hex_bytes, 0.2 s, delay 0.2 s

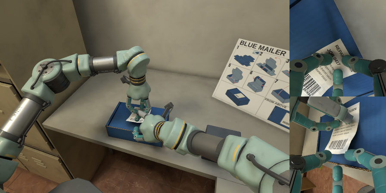R -43 509 446, -49 56 67, 32 83 -46, 25, tips 0 -20 147, 19 11 147, -17 9 146. L -43 531 547, 1 100 1, 26 -1 96, 20, tips 0 16 145, 16 -9 146, -16 -9 146. Base. Camera 615, -3 64 77, 100 5 0

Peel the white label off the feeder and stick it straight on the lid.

85484263E809807800A5E8008008008008008008008008007F97EF785800800800BCA80081580E8077FD80E7F87FB80E800800800
